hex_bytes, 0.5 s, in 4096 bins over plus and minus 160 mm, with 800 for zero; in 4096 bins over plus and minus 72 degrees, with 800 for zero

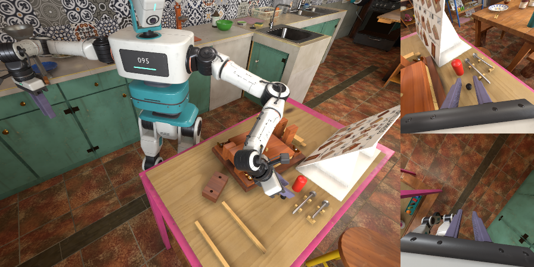R -649 502 663, 0 100 0, -87 0 49, 30. L 322 611 369, 70 71 7, 10 0 -99, 36. Base. Camera 678, 1 68 73, 100 -1 0

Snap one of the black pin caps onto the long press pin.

800800800800800800C4673281490B800800800B8A800800800
